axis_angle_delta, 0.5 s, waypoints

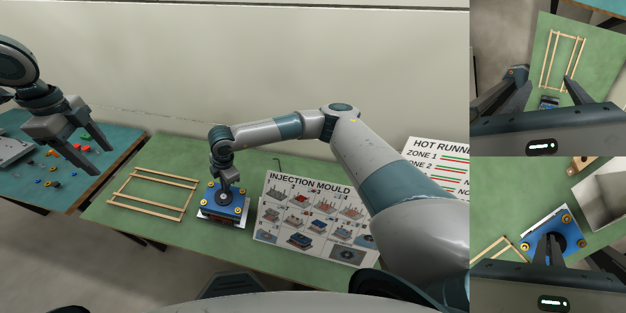R 464 -1 990, 0 0 -100, -89 -46 0, 8. L 477 358 1198, 0 0 -100, 100 4 0, 84. Base. Camera 135 -5 1547, 67 -7 -74, -10 -100 0

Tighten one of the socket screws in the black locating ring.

right position: 0.0 -0.1 0.0; rotation: 0.00 0.00 1.00 33.3; gripper: 2.3
left position: 0.0 -0.1 0.0; rotation: 0.97 0.23 0.00 0.1
base: 0.0 0.0 0.0
